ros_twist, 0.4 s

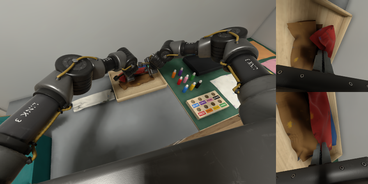R 697 -221 83, 54 14 -83, 82 12 56, 3. L 678 -83 83, 56 -1 -83, 82 12 56, 3. Base. Head -14 55. Camera 120 -18 673, 56 -14 -82, -24 -97 0

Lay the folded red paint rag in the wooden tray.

right_twist: {linear: {x: -0.039, y: -0.006, z: -0.041}, angular: {x: -0.01, y: 0.12, z: 0.00}}
right_gripper: {position: 0.004}
left_twist: {linear: {x: -0.041, y: -0.006, z: -0.042}, angular: {x: -0.01, y: 0.11, z: 0.00}}
left_gripper: {position: 0.004}
cmd_vel: {linear: {x: 0.000, y: 0.000}, angular: {z: 0.000}}
head: {pan: 0.00, tilt: 0.00}
